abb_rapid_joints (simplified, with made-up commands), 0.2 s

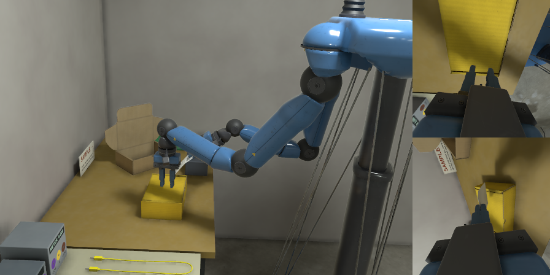R joints -18 1 110 1 -58 88, 581 -51 177, 74 26 -62, -58 -21 -79, 0. L joints -7 29 79 0 -108 -70, 595 153 137, -1 0 -100, -97 -23 1, 28. Torso joints 717. Base. Camera 14 1299 798, 33 -88 -34, -93 -36 4
T_ROB_R: MoveAbsJ [-17.7,0.6,109.7,1.3,-58.4,88.2], v10, fine, tool0;
T_ROB_R: g_MoveTo 0.2;
T_ROB_L: MoveAbsJ [-6.8,28.6,78.9,0.3,-107.9,-69.7], v10, fine, tool0;
T_ROB_L: g_MoveTo 27.7;
Set_torso [717.0];
Set_base [0.0,0.0,0.0];

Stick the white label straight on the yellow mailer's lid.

T_ROB_R: MoveAbsJ [-24.3,3.3,104.1,-5.1,-50.4,95.6], v300, fine, tool0;
T_ROB_R: g_MoveTo 0.0;
T_ROB_L: MoveAbsJ [-4.9,30.5,75.9,0.0,-106.6,-69.2], v150, fine, tool0;
Set_base [0.1,0.0,0.0];
